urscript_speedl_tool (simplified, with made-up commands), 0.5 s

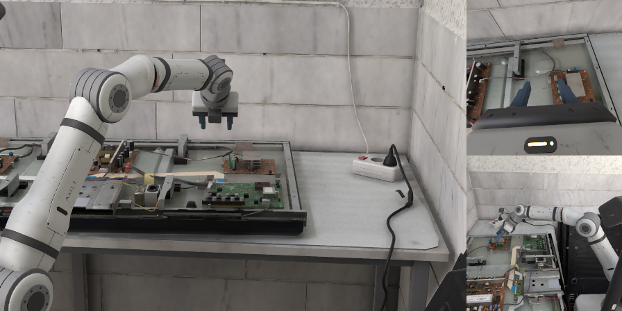R -39 510 1922, 1 72 70, 100 1 -3, 56. Camera 670, 0 29 96, 100 -1 0

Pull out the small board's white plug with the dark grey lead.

speedl(in_tool([0.001, 0.002, -0.023, 0.00, 0.00, 0.00]), a=5)
rq_move(117)
